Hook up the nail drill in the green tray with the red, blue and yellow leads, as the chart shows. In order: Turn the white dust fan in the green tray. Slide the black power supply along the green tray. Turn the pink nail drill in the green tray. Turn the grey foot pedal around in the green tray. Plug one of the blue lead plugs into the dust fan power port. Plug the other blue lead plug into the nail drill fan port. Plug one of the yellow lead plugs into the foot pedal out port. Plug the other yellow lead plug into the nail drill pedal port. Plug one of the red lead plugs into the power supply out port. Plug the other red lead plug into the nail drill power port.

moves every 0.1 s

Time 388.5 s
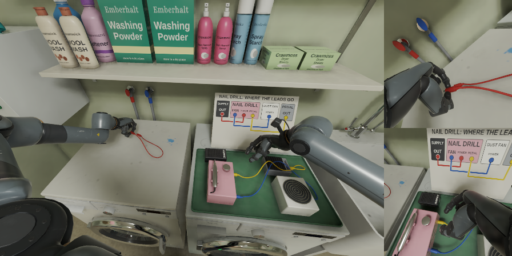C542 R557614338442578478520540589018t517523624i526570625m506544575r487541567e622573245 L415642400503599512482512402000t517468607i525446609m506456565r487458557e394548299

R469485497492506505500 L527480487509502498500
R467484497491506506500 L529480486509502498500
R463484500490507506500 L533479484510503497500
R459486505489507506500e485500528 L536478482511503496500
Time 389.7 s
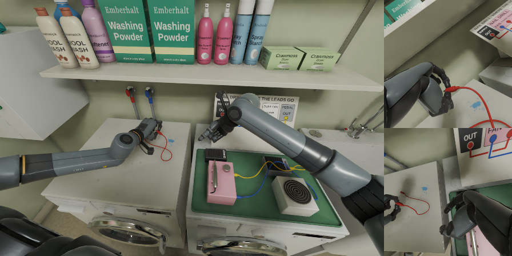C542 R509609357421554470527574562018t517523624i526570625m506544575r487541567e594576279 L460621379518581556477558422000t517468607i525446609m506456563r487458557e383563278

R467507528495505504500 L537494481511503496500
R468507528495505504500 L537494481511503497500
R472506525496504503500 L533495483510502497500
R477505520497504502500 L527496486508502497500
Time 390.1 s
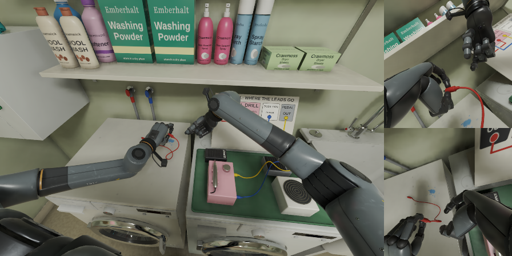C542 R496611368417548470526580554018t517523624i526570625m506544575r487541567e577574288 L475618372523571567478571433000t517468607i525446609m506456563r487458557e385575278

R487502512 L516498492
hold
hold
hold
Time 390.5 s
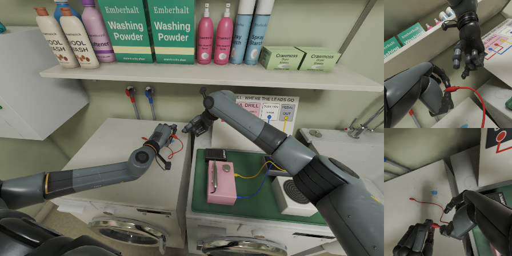C542 R494612370416547471527580554018t517523624i526570625m506544575r487541567e572573290 L477618371524569568477572434000t517468607i525446609m506456563r487458557e386579278

hold
hold
L499500500501500500500
R500500500
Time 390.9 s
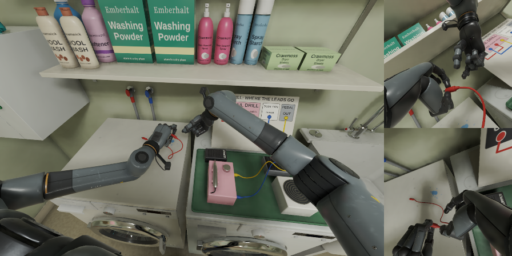C542 R494612370416547472527580554018t517523624i526570625m506544575r487541567e572573289 L477618371524569569477573435000t517468607i525446609m506456563r487458557e387578278

L500500500500500500500
hold
hold
hold
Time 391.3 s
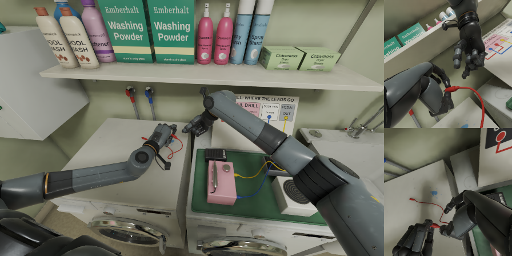C542 R494612370416547472527580554018t517523624i526570625m506544575r487541567e572573290 L477618371524569568477572435000t517468607i525446609m506456563r487458557e387579278

hold
hold
hold
R491504495500503502500
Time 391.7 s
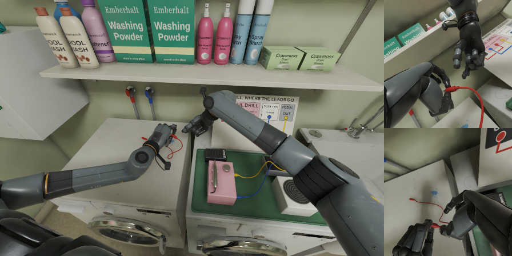C542 R493612370416547472527580554018t517523624i526570625m506544575r487541567e572573290 L477618371524569568477572435000t517468607i525446609m506456563r487458557e386579278

R482509491500506504500
R478511489501506504500
R479510490501505503500e502509496
R483508493500503502500
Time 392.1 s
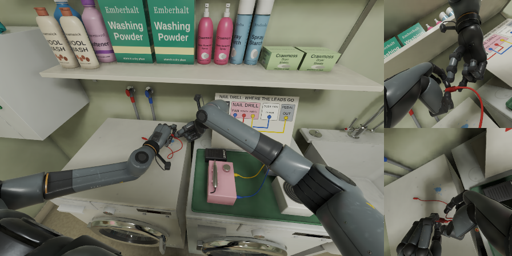C542 R484616366412543479527581552018t517523624i526570625m506544575r487541567e573578288 L477618371524569568477572435000t517468607i525446609m506456563r487458557e387579278

R488506497500502501500
R493503499
Li499505498m500499500r500499499
hold
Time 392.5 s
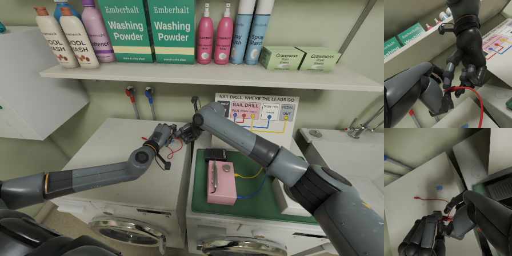C542 R482617365411542480527581551018t517523624i526570625m506544575r487541567e572579287 L477618371524569568477572435001t517468607i525446609m506455563r486457557e387579278

hold
hold
hold
Rt505507500i500493499
Rt504511501i499490498
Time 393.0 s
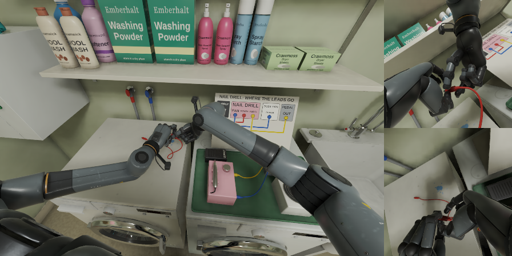C542 R482617365411542480527581552016t518524624i525569625m506544575r487541567e572579287 L477618371524569568477572435001t517467607i525445609m506455563r486457556e387579278

Rt503511500i499490497
Rt502513499i499490497
Rt501510498i499490496
Rt502512497i499490496
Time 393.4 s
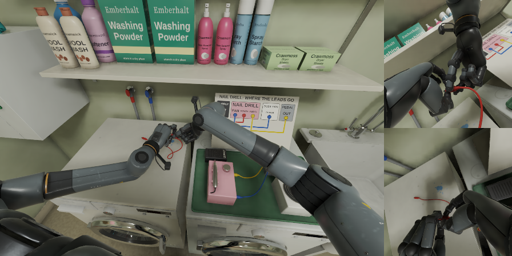C542 R482617365411542480527581552000t521534624i525559623m506544575r487541567e572579287 L477618371524569568477572435001t517467607i525445609m506455563r486457556e387579278

Rt502518495
Rt503519494
Rt503519494
Rt504520493
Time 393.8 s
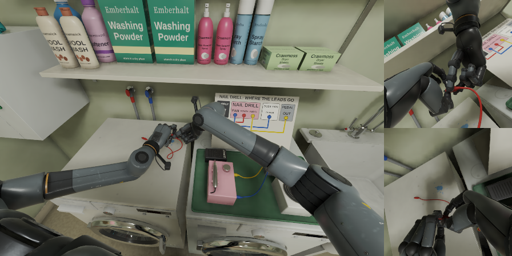C542 R482617365411542480527581552000t521537624i525560623m506544575r487541567e572579287 L477618371524569568477572435001t517467607i525445609m506455563r486457556e387579278

Lt502492497i499507496
hold
hold
hold
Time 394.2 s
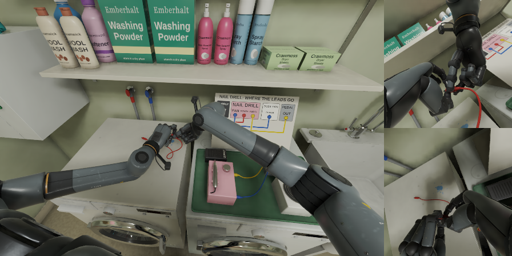C542 R482617365411542480527581552000t521538624i525561623m506544575r487541567e572579287 L477618371524569568477572435000t517467607i525445610m506455563r486457556e387579278

hold
Lt501497499i500503499
Lt500501500i500499500
hold
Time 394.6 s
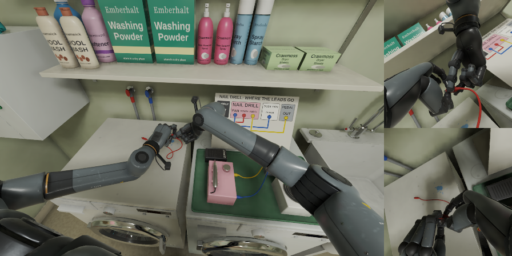C542 R482617365411542480527581552000t521539624i525562623m506544575r487541567e572579287 L477618371524569568477572435001t516468608i525445610m506455563r486457556e387579278

Lt500502499i500498499
Lt500502500i500497500
Lt500504500i500496500
Lt500509502i501489500m500501505r500502504
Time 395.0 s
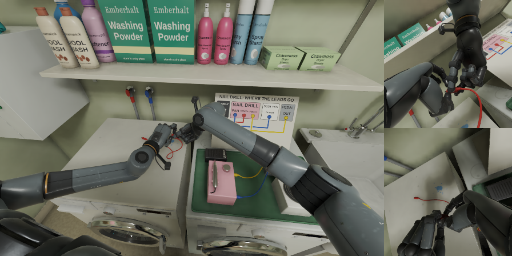C542 R482617365411542480527581552000t521540624i525562623m506544575r487541567e572579287 L477618371524569568477572435006t516471607i525441610m506455564r486457556e387579278

Lt501507501m500500506r500501505
Lt501503500m500500506r500501505
Lm500500506r500501506
Lm500501505
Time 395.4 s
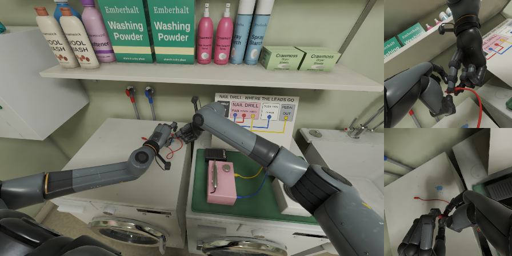C542 R482617365411542480527581552000t521540624i525562623m506544575r487541567e572579287 L477618371524569568477572435015t517476608i526432609m506456572r487459564e387579278

Lm500501504r500501504
Lm500500502
L500499500
L496494497e496488500
L490487494
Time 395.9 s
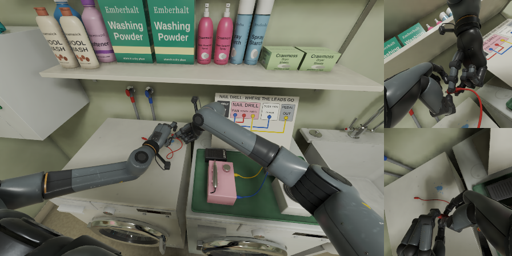C542 R482617365411542480527581552000t521540624i525562623m506544575r487541567e572579287 L476617370524569568477572435015t517475608i526432609m506456575r487460566e386577278

R500500499 L481484500497499501500
L473484510492498502500
L468490520488498503500
L464500528486497504500
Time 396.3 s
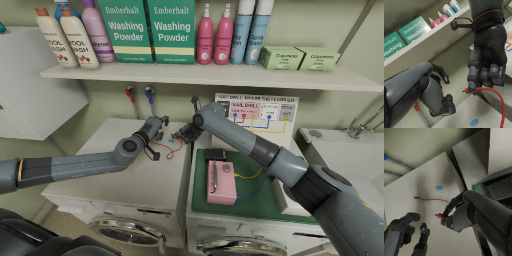C542 R482617365411542480527581552000t521540624i525562623m506544575r487541567e572579288 L466611374521576561477565427015t517475608i526432609m506456575r487460566e382561277

L463512530484496504500e503473508
L463521528484496504500e503485509
Re500499500 L464526526485496504500e505495511
L464528526485496504500
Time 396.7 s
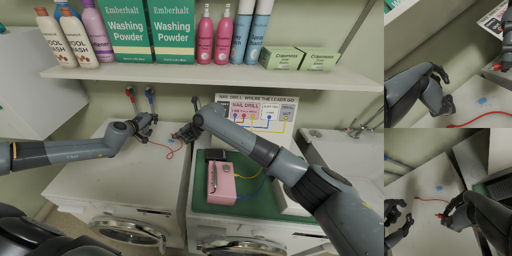C542 R482617365411542480527581552000t521540624i525562623m506544575r487541567e572579287 L450620385514589543478545413015t517475608i526432609m506456575r487460566e384554281

L464529526484496505500
L465529526484496505500
L465529526485496504500
L465530525485496504500
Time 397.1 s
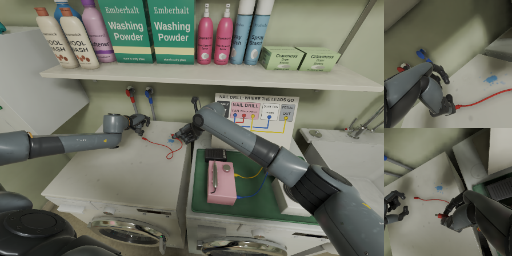C542 R482617365411542480527581552000t521540624i525562623m506544575r487541567e572579287 L434633396507597522481523404015t517475608i526432609m506456575r487460566e388554289

L469531522486497504500
L474532519487497504500
L483531513491498503500
L493529505e512513514
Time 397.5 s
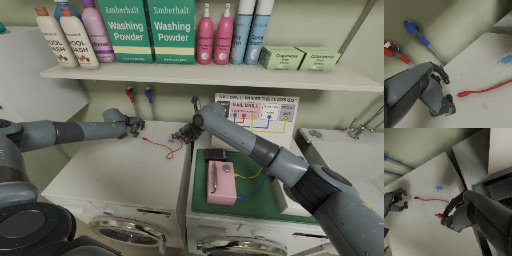C542 R482617365411542480527581552000t521540624i525562623m506544575r487541567e572579287 L423646403503600504484505401015t517475608i526432609m506456575r487460566e396556301

L499520500
L501508499
hold
hold
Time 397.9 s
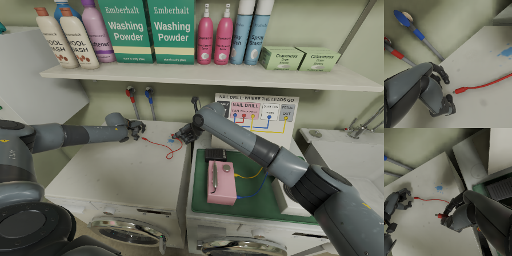C542 R482617365411542480527581552000t521540624i525562623m506544575r487541567e572579287 L423651403502600504484504401015t517475608i526432609m506456575r487460566e397559302

L500500500
hold
L501502500
L506509500500501501500
L509514500500503501500
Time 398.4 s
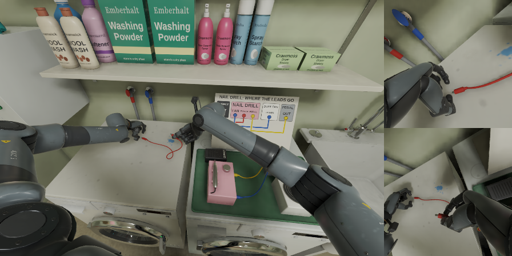C542 R482617365411542480527581552000t521540624i525562623m506544575r487541567e572579288 L424653403502600504483504401015t517475608i526432609m506456575r487460566e398560303

L507515500
L503512500
L501510500
L500508500
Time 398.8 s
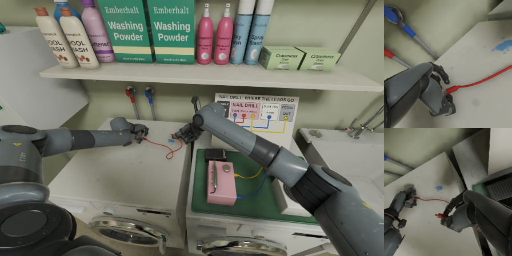C542 R482617365411542480527581552000t521540624i525562623m506544575r487541567e572579287 L426659403501600504481504402015t517475607i526432609m506456575r487460566e400564304

hold
Lt500500501
hold
hold
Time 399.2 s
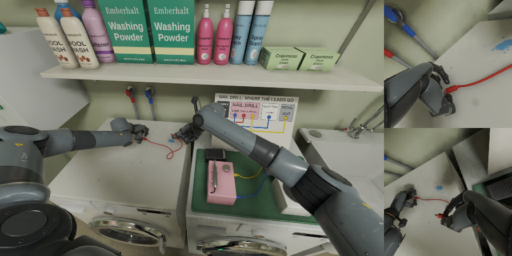C542 R482617365411542480527581552000t521540624i525562623m506544575r487541567e572579288 L425659404502600504481504402014t517475607i526432609m506456575r487460566e400565304

L500502499
L500500499
L500500499t500501502
hold
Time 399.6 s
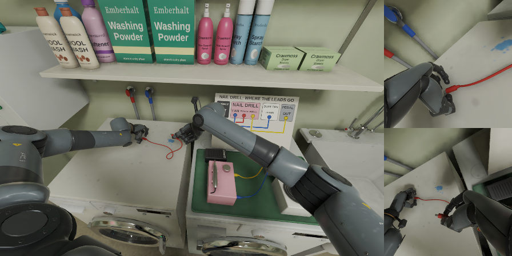C542 R482617365411542480527581552000t521540624i525562623m506544575r487541567e572579287 L426659403501600504481504402013t517474607i526432609m506456575r487460566e399564304

L500501499
Lt500502501
hold
Lt500503501
Lt500499501i499503500
Lt500496500i499505500
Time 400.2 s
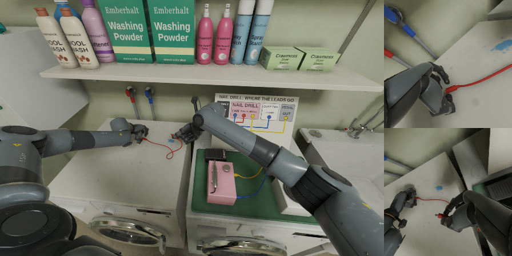C542 R482617365411542480527581552000t521540624i525562623m506544575r487541567e572579287 L425659403501600504481504402013t517474608i526433609m506456575r487460566e399564304

Li499505500
Li499506500
Lt500498500i499506500
Lt500498500i499506499
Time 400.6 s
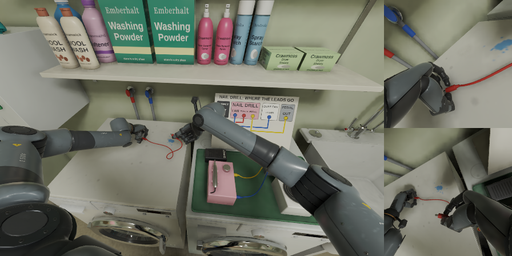C542 R482617365411542480527581552000t521540624i525562623m506544575r487541567e572579288 L426659403501600504481504402006t517470607i525440609m506456575r487460566e399564304

Lt500498500i499506499
Lt500497500i499505499
Lt500501500i500501500
Lt501499499i500501498m500500499
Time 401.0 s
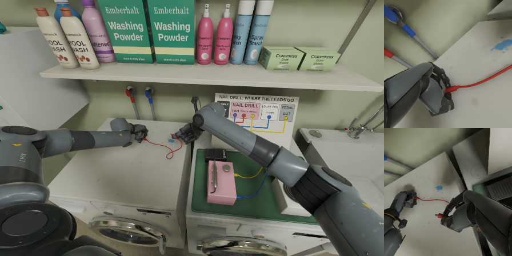C542 R482617365411542480527581552000t521540624i525562623m506544575r487541567e572579288 L426659403501600504481504402002t517469607i525445609m506456575r487460566e399564304

Lt501496498i500504497m500500497r500500497
Lt501494498i500505497
Lm500500497r500500497
Lt501494499i500506498m500500497r500500497
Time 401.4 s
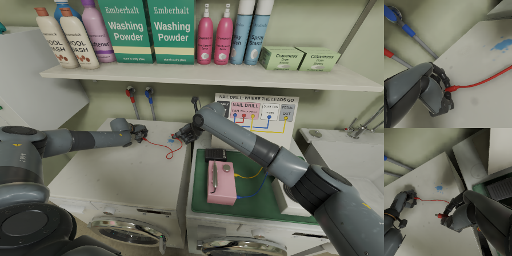C542 R482617365411542480527581552000t521540624i525562623m506544575r487541567e572579288 L426659403501600504481504402001t517468606i525445608m506456572r487460563e399564304

Lm500500497r500500497
Lt501494498m500500497r500500497
Lt501493498i499506497m500500497r500500497
hold
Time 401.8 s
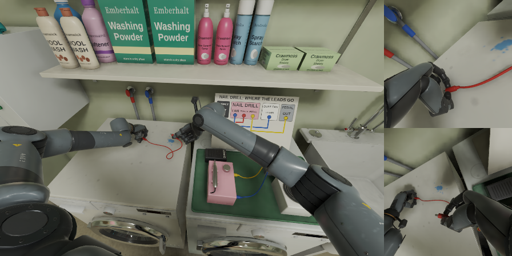C542 R482617365411542480527581552000t521540624i525562623m506544575r487541567e572579288 L426659403502600504481504402000t517468607i525446609m506456568r487460560e399564304

Lm500500497r500499498
hold
hold
Lm500499498r500499499
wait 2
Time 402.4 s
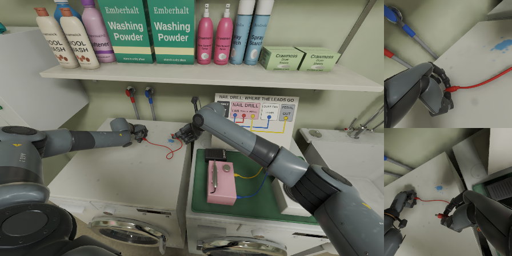C542 R482617365411542480527581552000t521540624i525562623m506544575r487541567e572579288 L426659403501600504481504402001t517467607i525446609m506455564r487458557e399564304

R503498499502498498500 L503489499
R507495497504497497500 L506476498
R511491495506495495500 L508462496
R514489493508494494500 L510455491501501500500
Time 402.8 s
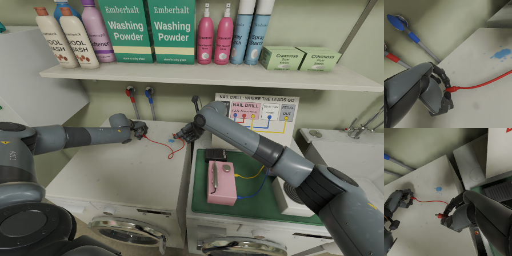C542 R485616364414547479528577557000t521540624i525562623m506544575r487541567e575578287 L428650402502600504482504402001t516467607i525446609m506455563r487458557e397559301

R517486491510493493500 L510450487503503499500
R519486490510492492500 L510451483504505498500
R521484490510492492500 L510452479506507496500
R523483490510492492500 L511454477507508496500
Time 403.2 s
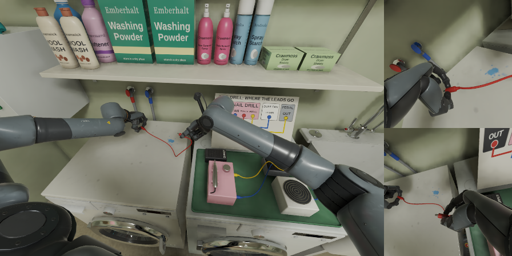C542 R493610360423559478529564571000t521540624i525562623m506544575r487541567e584575285 L432629396505599510475511404001t516467607i525446609m506455563r487458557e390546292

R527482490510491492500 L514456475507508496500
R530481491510491492500 L519457474508509495500
R534480493510492492500 L523460474508509495500
R536479495509493493500 L527462475508509495500
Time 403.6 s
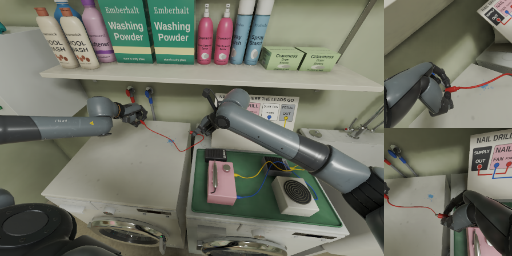C542 R506602357433572480527549583000t521540624i525562623m506544575r487541567e595571281 L440610386512597521465524410001t516467607i525446609m506455563r487458557e386535280

R539479497508493493500e525485486 L532466476507508496500
R541479498508494494500e525485484 L536470477506508496500
R544479498507494495500e525487481 L539473478506507496500
R546481498506494495500e523487481 L542475480505506496500
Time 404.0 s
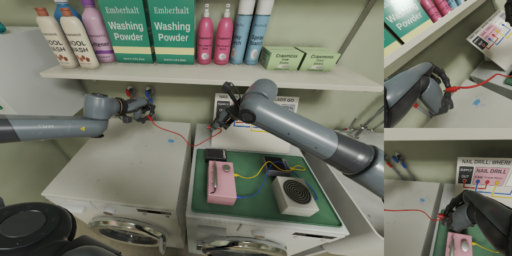C542 R524594356442580483523536591000t521540624i525562623m506544575r487541567e606565273 L455596376519594529457535417001t516467607i525446609m506455563r487458557e386529274

R548482498506495495500e522489479 L544478482504505497500
R550484498505496496500 L545482485503503498500
R551487496504497496500 L547485488502502498500
R551490495503497497500 L547489490501501499500
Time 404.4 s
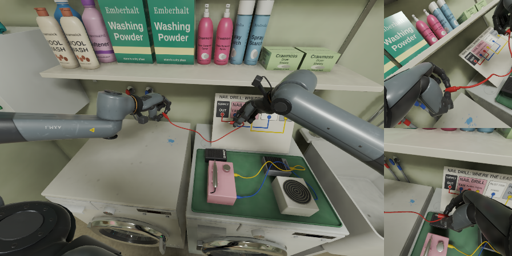C542 R545587355448584486519527594000t521540624i525562623m506544575r487541567e615561264 L474588370524591533454541421001t516467607i525446609m506455563r487458557e387531277

R552493494503497498500 L548492491
R552497494502498498500 L550495492500499500500
R551501493501499498500 L551499493e520523543
R548504493501499499500 L552502494e525521544
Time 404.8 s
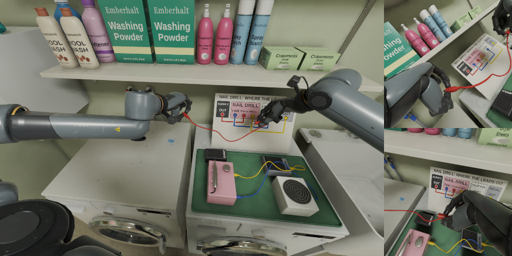C542 R567586353451586488517523596000t522540624i525562623m506544575r487541567e622560253 L496586367524591533455541421001t516467607i525446609m506455563r487458557e391540293

R544509493501499499500 L552506494e531525544
R539513493 L551509493500501501500e534526541
R533517494 L550512492500503501500e536524536
R528520495 L549514492501505500500e536522531
